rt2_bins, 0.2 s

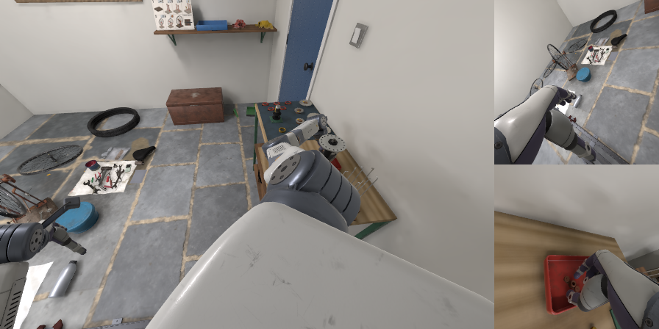R 15 -797 22, 0 0 -100, -100 7 0, 13, tips 15 27 124, 15 67 125, 6 43 71, -10 41 63, -22 40 56. L 623 50 144, 0 0 -100, -100 0 0, 96, tips 15 12 123, 21 -106 124, 4 -106 125, -13 -107 122, -28 -104 102. Base. Head -61 49. Camera 88 -69 662, 32 -58 -75, -88 -48 0

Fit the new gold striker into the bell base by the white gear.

0 128 128 128 128 128 128 219 128 128 128 128 128 128 128 128 129 128 128 130 128 128 129 128 128 128 128 128 128 0 128 128 128 128 128 128 128 128 128 128 128 128 128 128 128 128 128 128 128 128
